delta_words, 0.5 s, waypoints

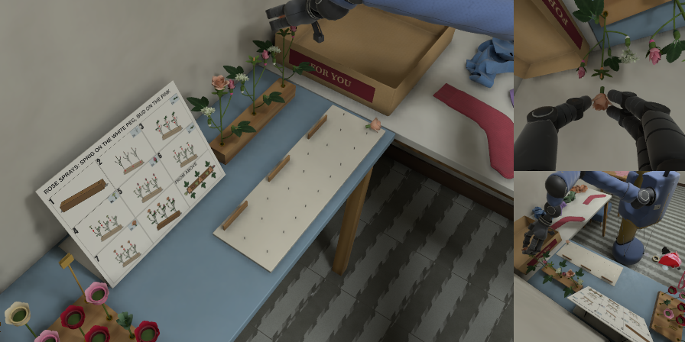R 72 887 1230, -36 62 70, -88 2 -47, 25, tips 0 -24 177, 15 23 177, -15 24 178. Base. Camera 1183, 0 78 62, 100 0 0

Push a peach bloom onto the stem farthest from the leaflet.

R right 5 down 6 near 7 tipaway 1 tipright 1 close 14t500503499i500499500m500497499 B500500500
